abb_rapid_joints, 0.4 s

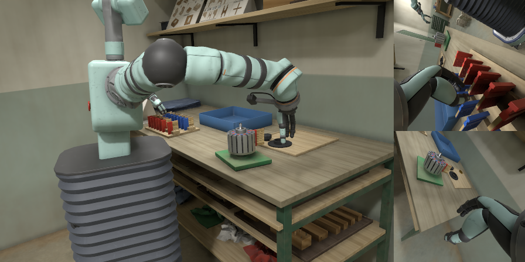R joints 40 104 -45 101 143 -55 -30, 440 -419 1024, 0 1 -100, 71 70 0, 52, tips 13 7 105, 17 72 105, 4 72 105. L joints -20 58 43 81 137 -107 -79, 275 617 927, 41 13 -90, -30 95 0, 16, tips 13 -25 104, 17 -54 105, 3 -54 106. Torso joints 272. Base. Camera -17 -1131 1286, 26 93 -27, 95 -29 -8
T_ROB_R: MoveAbsJ [40.3,103.6,-45.0,101.4,143.0,-55.1,-30.5], vmax, fine, tool0;
T_ROB_R: g_MoveTo 52.3;
T_ROB_R: Set_thumb [12.7,7.0,104.7];
T_ROB_R: Set_index [17.4,72.2,105.3];
T_ROB_R: Set_middle [3.8,71.7,105.2];
T_ROB_L: MoveAbsJ [-20.0,58.2,43.3,80.8,137.3,-107.4,-78.9], vmax, fine, tool0;
T_ROB_L: g_MoveTo 16.4;
T_ROB_L: Set_thumb [12.8,-24.9,104.5];
T_ROB_L: Set_index [17.4,-53.6,105.2];
T_ROB_L: Set_middle [3.4,-54.1,105.8];
Set_torso [272.4];
Set_base [0.0,0.0,0.0];

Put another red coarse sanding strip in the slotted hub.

T_ROB_R: g_MoveTo 52.7;
T_ROB_R: Set_thumb [12.8,6.7,104.7];
T_ROB_R: Set_index [17.4,72.5,105.3];
T_ROB_L: MoveAbsJ [-19.8,57.8,43.0,80.9,136.7,-107.2,-79.2], vmax, fine, tool0;
T_ROB_L: g_MoveTo 16.8;
T_ROB_L: Set_thumb [13.0,-24.9,104.5];
T_ROB_L: Set_index [17.4,-53.7,105.1];
T_ROB_L: Set_middle [3.4,-54.2,105.7];
Set_base [-0.1,0.1,0.0];
